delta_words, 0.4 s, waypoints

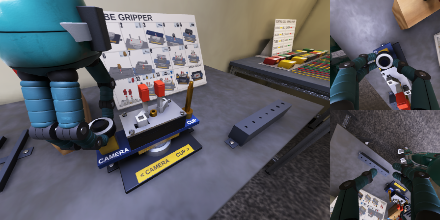R 329 -38 135, 0 100 -1, -31 -1 -95, 34, tips 0 -26 145, 12 25 147, -12 25 147. L -98 121 121, -2 100 0, 1 0 100, 33, tips 0 25 145, 12 -26 146, -12 -25 146. Base. Head 0 38. Camera 237, 0 61 79, 100 0 0

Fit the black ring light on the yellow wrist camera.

R right 0 close 1t500501500i500500500m500499500 L down 4 open 2t500502500i500498500m500498500 B500500500 E500500
